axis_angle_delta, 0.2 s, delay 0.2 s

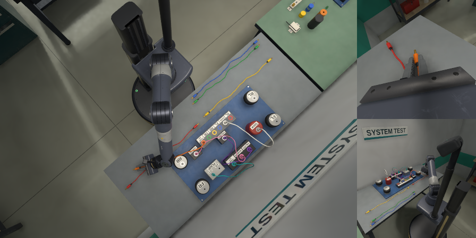R 383 -495 15, -35 -74 -57, -90 43 -1, 12. Base. Camera 466 -250 1370, -10 10 -99, 68 73 0

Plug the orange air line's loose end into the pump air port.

position: 0.5 1.8 4.2; rotation: 0.90 -0.42 0.09 9.7; gripper: 0.0
